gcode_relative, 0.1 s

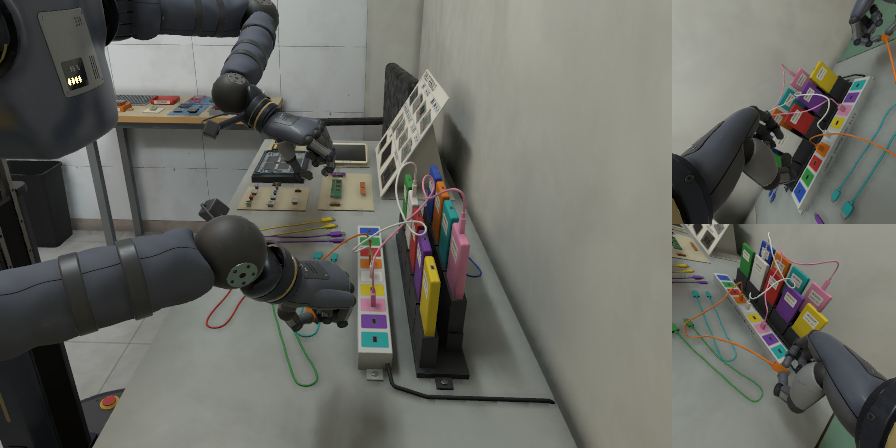R 493 -221 847, -1 26 -97, 83 55 14, 0, tips 18 35 107, 19 56 106, 6 45 63, -10 43 56, -22 42 51. L 478 89 934, 46 1 -89, -77 50 -39, 13, tips 17 -27 107, 17 -67 108, 6 -44 74, -10 -40 66, -22 -39 59. Base. Camera 536 -781 1265, -3 90 -44, 100 4 1

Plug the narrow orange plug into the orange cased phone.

T1 G91 G1 X-3.1 Y18.7 Z1.3 A6.0 B0.9 C1.9 S0.0
T1 M100 (thumb) 0.0 -1.0 0.0
T1 M100 (index) -0.2 1.0 -0.1
T2 G91 G1 X-3.9 Y-12.6 Z2.2 A1.9 B-1.1 C-3.2 S13.3
